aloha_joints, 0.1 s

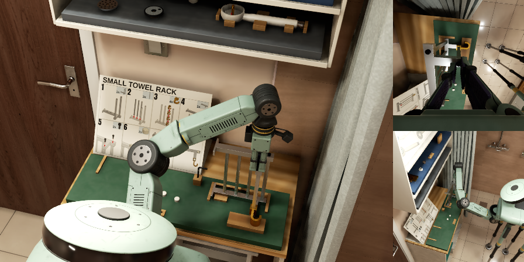R joints -17 116 67 79 66 115 14, 665 -234 280, 0 -1 -100, -100 -5 0, 9. Torso joints 609. Base. Camera -354 -265 1375, 71 15 -69, 22 -97 1
[-0.297, 2.030, 1.172, 1.371, 1.151, 2.009, 0.253, 0.07, 0.609, 0.000, 0.000, 0.000]

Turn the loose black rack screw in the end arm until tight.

[-0.292, 2.028, 1.172, 1.362, 1.163, 2.015, 0.810, 0.00, 0.608, 0.000, 0.000, 0.000]
